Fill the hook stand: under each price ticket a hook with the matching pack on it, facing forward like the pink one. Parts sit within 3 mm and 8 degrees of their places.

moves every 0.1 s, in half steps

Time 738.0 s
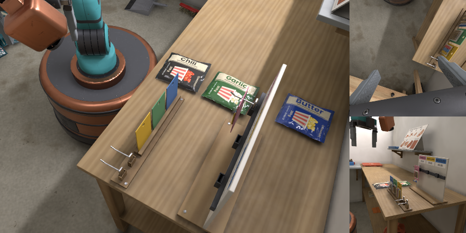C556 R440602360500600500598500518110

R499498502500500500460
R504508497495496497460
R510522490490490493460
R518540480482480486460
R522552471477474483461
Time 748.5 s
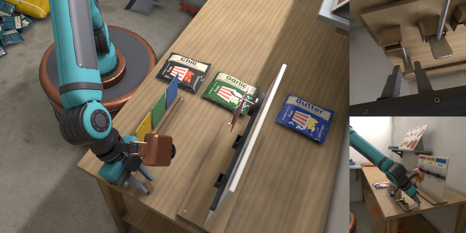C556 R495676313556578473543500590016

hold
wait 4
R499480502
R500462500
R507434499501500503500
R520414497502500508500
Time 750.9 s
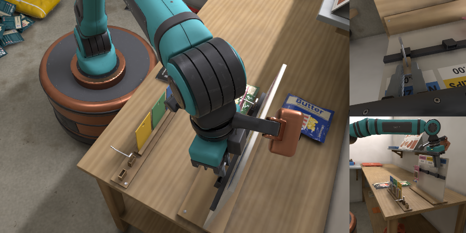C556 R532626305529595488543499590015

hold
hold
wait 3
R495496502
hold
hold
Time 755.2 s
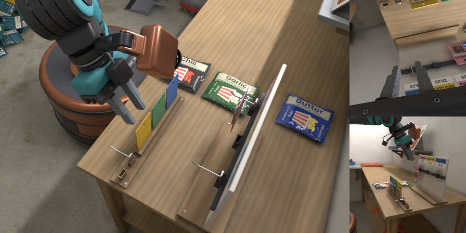C556 R486616328548584477544500590028

R385498563492502485500
R395506557492500485500
R411528548491502486500
R432554538493502487500
R466582521493502487500
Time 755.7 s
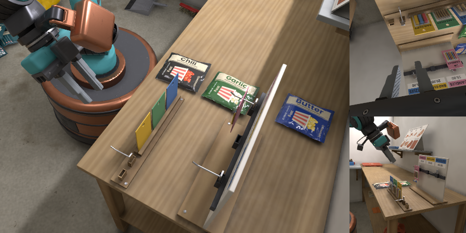C556 R465619340558577471544500590028

R495600504493500487500
R521614491491500486500
R531622485492502485500
R536626483492502485500
R536624483492502485500
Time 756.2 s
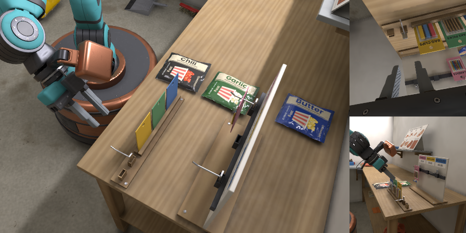C556 R468643338565568467545500589028

R533612486491502486500
R528594490493502487500
R520570492496502491500
R514548494497500494500
R508526498497500496500
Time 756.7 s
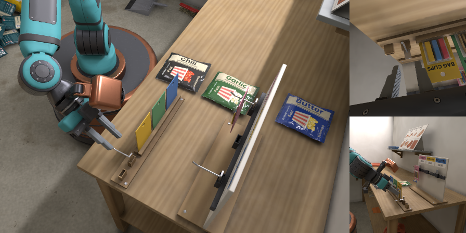C556 R473663335570561463546500589028

hold
hold
R499496502
hold
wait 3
R504498502
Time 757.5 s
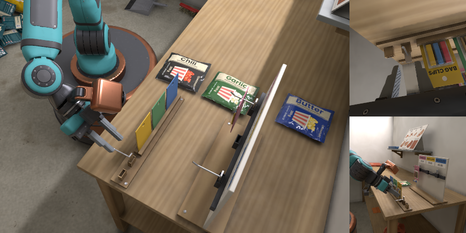C556 R474664335571560463546500589028

hold
hold
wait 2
R509506496
R521516491
R536528483
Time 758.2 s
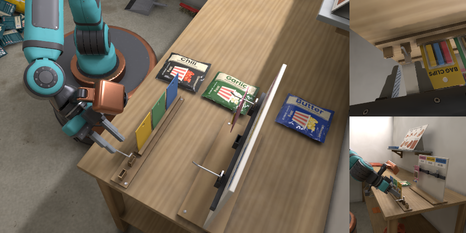C556 R475665335571560463546500589028

R543534480
R540530480
R530524486
R517512493
hold
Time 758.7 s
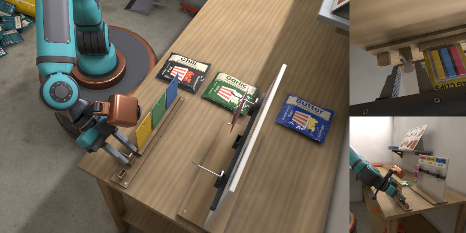C556 R483672331571560463546500589028

hold
hold
R499496502500500500472
hold
hold
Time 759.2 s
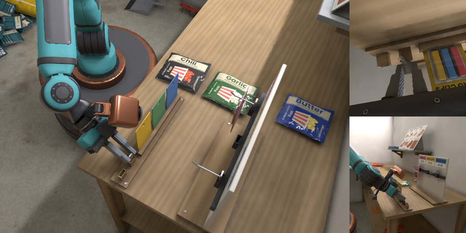C556 R483672330571560463546500589015

hold
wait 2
R501480503
R501460503
R502434501
R505418498
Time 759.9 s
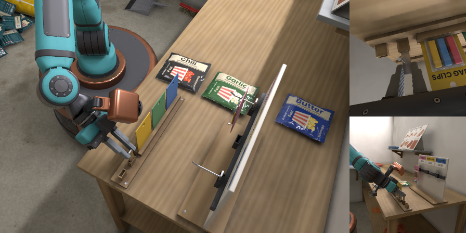C556 R483665331571560463546500589015

R522404489
R542394481
R570392476
R589396477501500503500
R608408485
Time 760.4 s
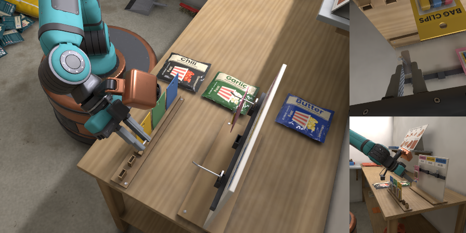C556 R495644326570561464546500589015

R618418495
R626430506499500502500
R629436512
R628440514499500502500
R625444512
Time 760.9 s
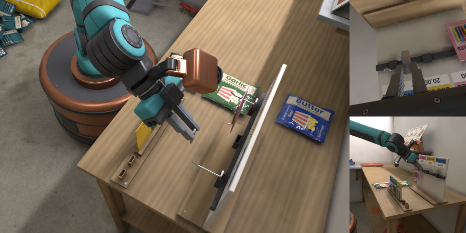C556 R522630327568563463546501589015

R610452511502500501500
R595460510
R580472507
R572484505499498502500
R557502499
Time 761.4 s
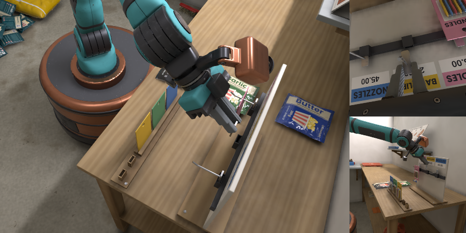C556 R541624328568564464546501589015

R539514498
R519512499
hold
hold
R497498501
hold
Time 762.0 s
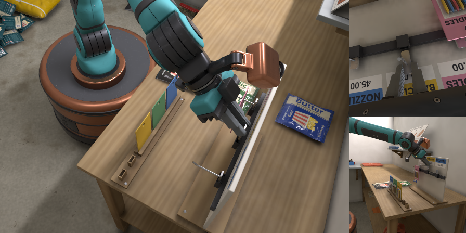C556 R545627328568564464546501589015

hold
hold
hold
R495496502
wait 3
R499496502
hold
R499498502
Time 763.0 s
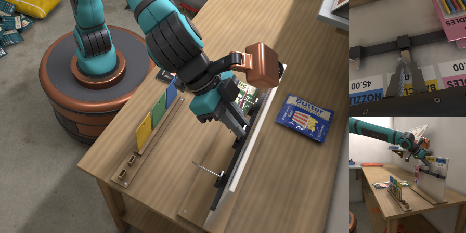C556 R545627328568564464546501589015

R499502502
R497508501
R497514501
R496520503
R498526504
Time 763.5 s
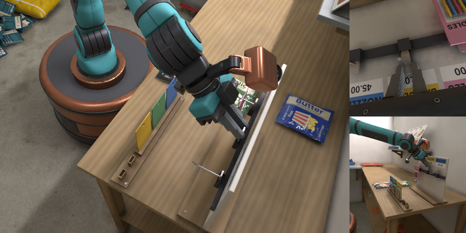C556 R545629328568564464546501589015

R498526504
R497524501
R497514501
hold
hold
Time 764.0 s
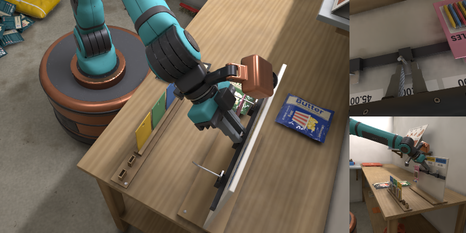C556 R545634328568564464546501589015

R497500501500500500513
hold
hold
hold
hold
hold
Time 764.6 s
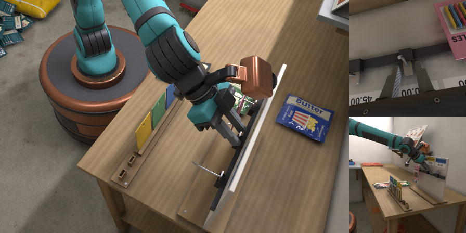C556 R545634328568564464546501589028

R486484509500500500538
R470474518
R438466531
R413472540
R392496542
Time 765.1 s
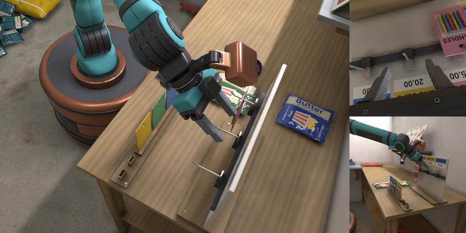C556 R535630332568564464546501589066

R382522543501500498500
R377542543
R374550544499502497500
R374550546
R374552544499502497500
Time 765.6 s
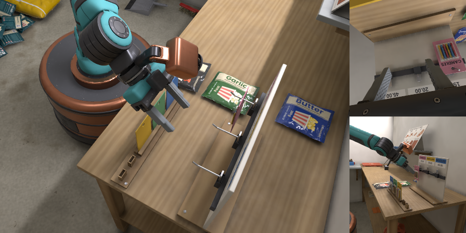C556 R509639341569562463546501589066

R383548542
R391548539501500498500
R400548535
R405550533500500500500
R417556528500500500500
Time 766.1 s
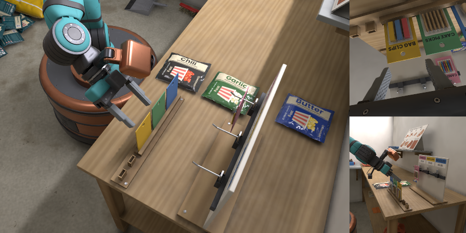C556 R487649349570561463546500589066

R432558525
R454552518500500500500
R474542511500500500500
R488526505
hold
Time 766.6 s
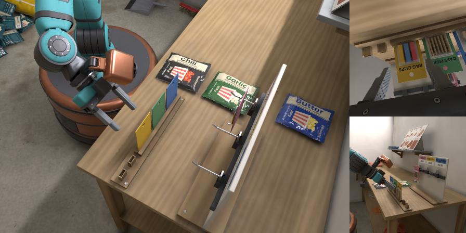C556 R479659352570561463546500589066

hold
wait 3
R502498501
R504498502
hold
hold
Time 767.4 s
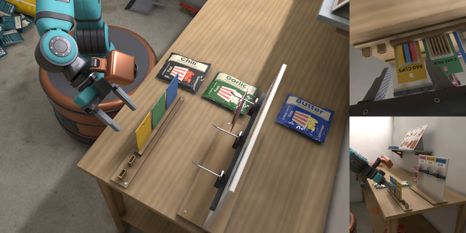C556 R479659352570561463546500589066

hold
R509506496
R521516491
R536528483
R543534480
R539532482
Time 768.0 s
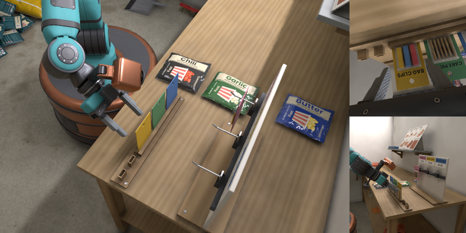C556 R483662350570561463546500589066

R530524486
hold
R507504499
hold
hold
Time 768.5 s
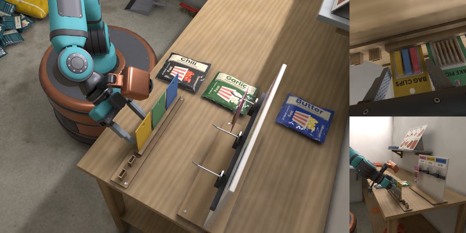C556 R488667347570561463546500589066

hold
R500498500500500500497
hold
R499498502500500500497
hold
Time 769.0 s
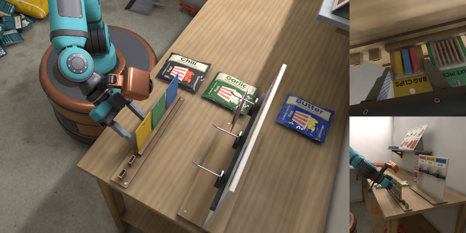C556 R488667347570561464546500589060

R499498502498500499497
hold
R500498500500500500497
hold
R499496502500500500497
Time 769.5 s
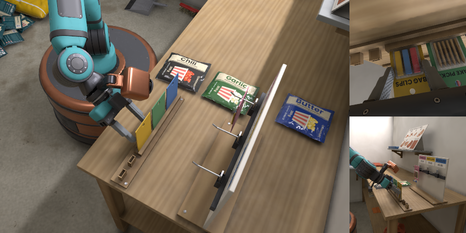C556 R488667347570561463546500589054

hold
R499496502500500500497
R499498502500500500497
R499498502500500500497
R499498502500500500497
hold
R499498502500500500497
R499494502
R499480502
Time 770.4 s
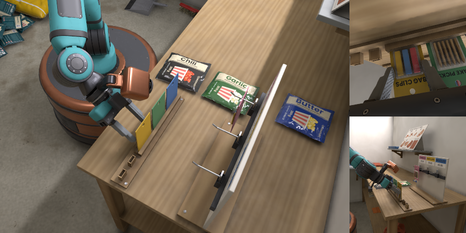C556 R488667347570561463546500589053

R499460502
R501438503
R504426500
R524428490
R546440477498500499500
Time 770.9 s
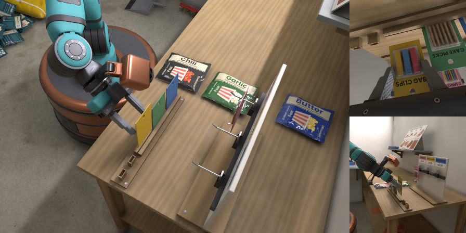C556 R488657347570561463546500589053

R576454463
R600460458499500497500
R618464465499500497500
R626466481497500496500
R617470492
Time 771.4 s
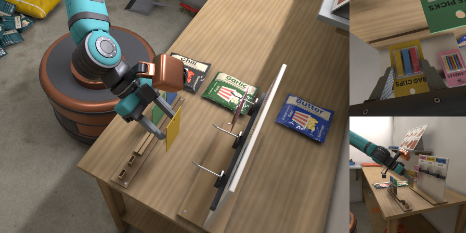C556 R509647339571560463546500589053

R602476495
R576484493499500497500
R554490492
R528494494
hold
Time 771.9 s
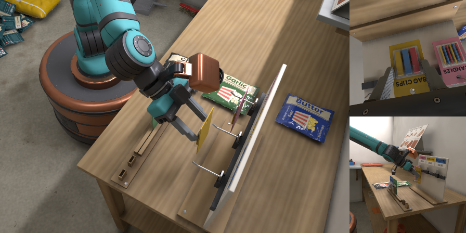C556 R525644338571559463546500589053

hold
R499498502
hold
R502498501
R508498498
R518500492
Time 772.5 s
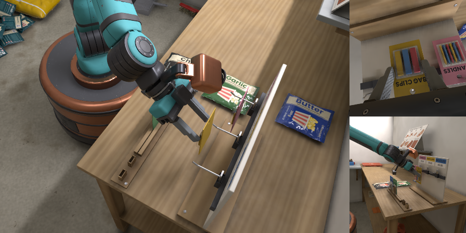C556 R527644337572559463546500589053

R527504487
R531508485
R533506486
R531504485498500499500
R528502486
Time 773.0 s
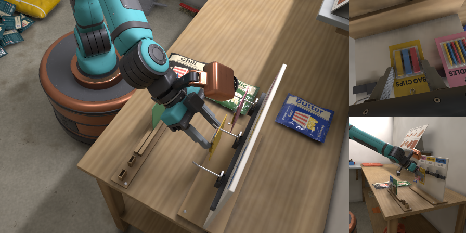C556 R533646334572559463546500589053

R524500488
R514498494
hold
hold
hold
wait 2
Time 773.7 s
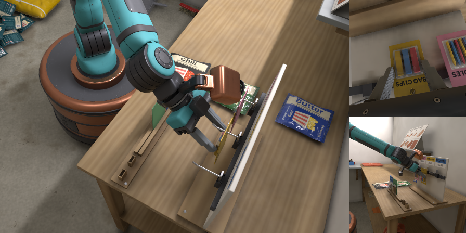C556 R536647332572559462546501589053

R497496501
hold
hold
R497496501500500500513
hold
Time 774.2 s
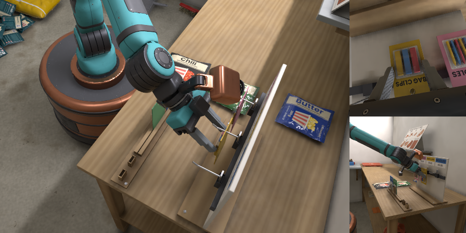C556 R536646332572559462546501589063

hold
hold
R486490509
R475480516
R454468535
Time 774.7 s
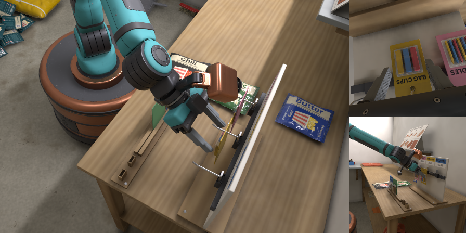C556 R534645333572559462546500589066

R441462555
R433470580
R434484598
R438500612502500501500
R442506617
